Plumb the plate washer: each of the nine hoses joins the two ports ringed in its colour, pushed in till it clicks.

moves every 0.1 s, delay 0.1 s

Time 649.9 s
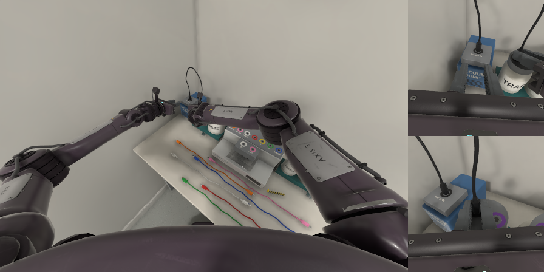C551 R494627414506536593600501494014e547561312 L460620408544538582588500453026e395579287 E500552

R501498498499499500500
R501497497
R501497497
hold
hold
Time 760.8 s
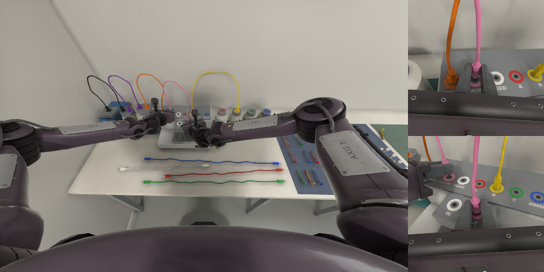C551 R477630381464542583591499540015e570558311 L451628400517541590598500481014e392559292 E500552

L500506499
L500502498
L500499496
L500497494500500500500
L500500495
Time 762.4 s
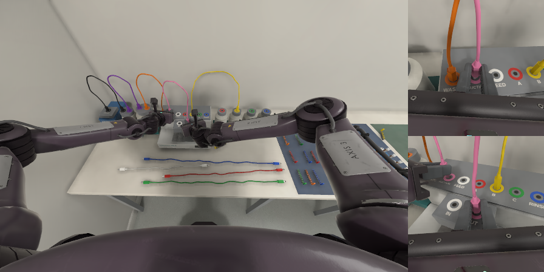C551 R477630380463542583591500541015e570558310 L451628398517544588598500481014e391558290 E500552

L502498505
L502503503
L502507500
L501508499
L500511499498500501500
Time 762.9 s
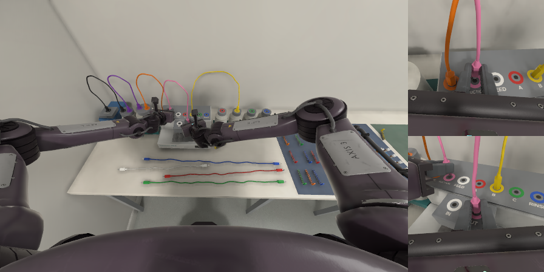C551 R477630380463542583591500540015e570558310 L452628400517542589598500481014e392558291 E500552

hold
hold
L500507499
L499502498
L499499497
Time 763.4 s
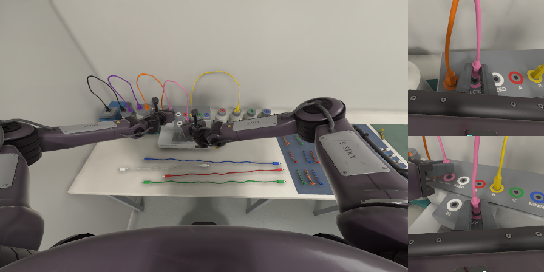C551 R477630380464542583591499540015e570558311 L452628400517542589598500481014e392559292 E500552

L499497495499500500500
L499496493501500500500
L500497493
L500503495
L500507497
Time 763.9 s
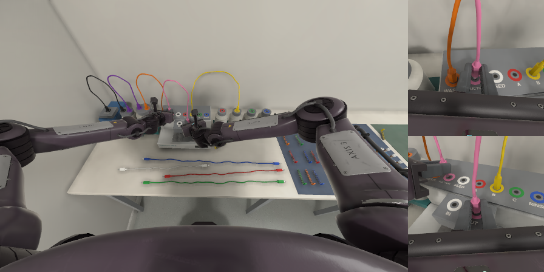C551 R477630380463542583591500541015e570558310 L451627397517543589598500481014e390558289 E500552

L501508499499500500500
L501510499
L501511499
hold
hold
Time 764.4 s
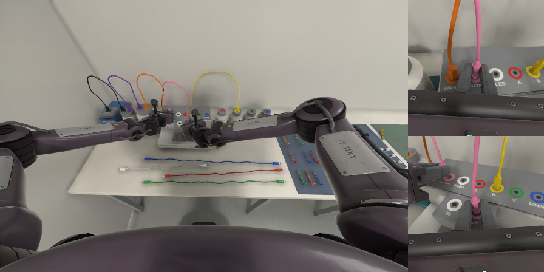C551 R477630380464542583591499540015e570558311 L451628398517541589598500482014e391559290 E500552

L500507499e502497502
L500503499
L500500500
L501497501
L502497502500500500500
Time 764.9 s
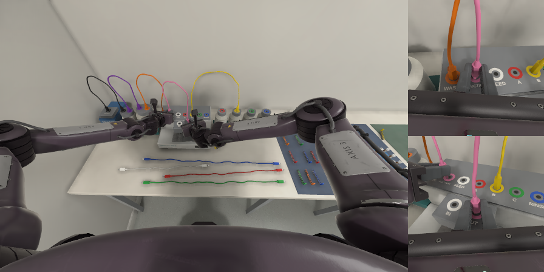C551 R477630380463542583591500541015e570558310 L451628397517543589598500481014e390558289 E500552

L503498503501500500500
L502503502
L501507500
L501508499
L501508499499500500500
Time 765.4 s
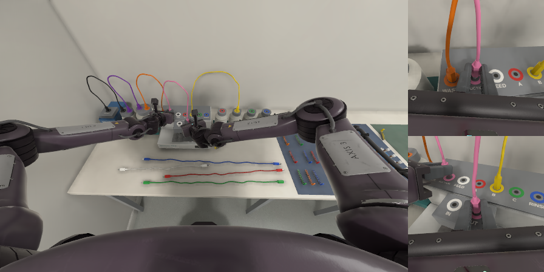C551 R477630380463542583591500541015e570558310 L451629398517543589598500481014e391559290 E500552

hold
hold
L500507499
R501505499 L500508499
R501508499498500499500 L500511499497500501500
R501512499 L500515498
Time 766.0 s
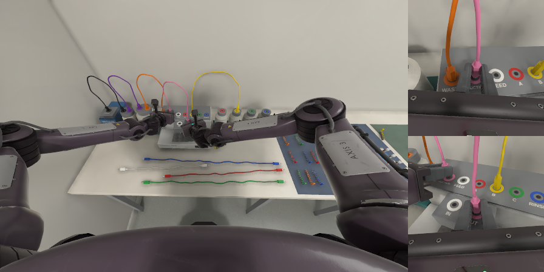C551 R477630380464542583591499540015e570558311 L451629399517542589598500481014e392559291 E500552

R501516499497500499500 L500516498497500501500
R501520499496499498500 L500520498496501501500
R501523499495499497500 L499524498495501501500
R502525499 L499526498494501502500e505503504
R502522499495499497500 L499526498e505503504
